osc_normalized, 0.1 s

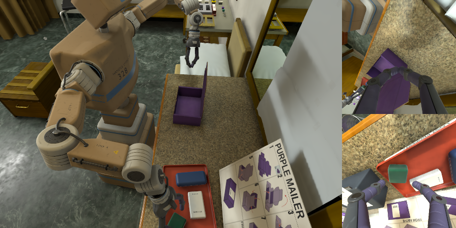R 456 -582 65, 35 -13 -93, 34 94 0, 61, tips 0 -39 146, 0 38 147. L 407 187 156, 2 -42 -91, 67 67 -30, 0, tips 0 7 146, 0 -7 146. Base. Camera 474 -750 785, -13 65 -75, 98 19 0

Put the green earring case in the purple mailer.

[0.007, 0.001, -0.054, 0.000, -0.008, 0.014, 0.04, 0.000, 0.000, 0.000, 0.000, 0.000, 0.000, 0.002, 0.000, -0.001, 0.000, 0.000, 0.000, 1.00, 0.000, 0.000, 0.000, 0.000, 0.000, 0.000, 0.000, 0.000, 0.000]
